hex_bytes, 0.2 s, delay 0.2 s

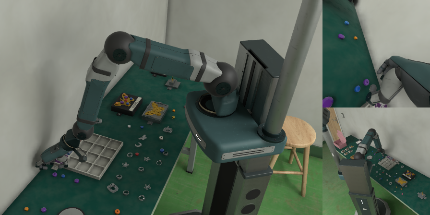R -355 1050 969, -11 98 16, -96 -6 -26, 23, tips 17 21 106, 17 74 107, 6 43 74. Base. Camera 1083, 4 60 80, 100 -6 0

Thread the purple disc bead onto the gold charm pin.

80280480A800800800C38800800800800800800800800800800800800
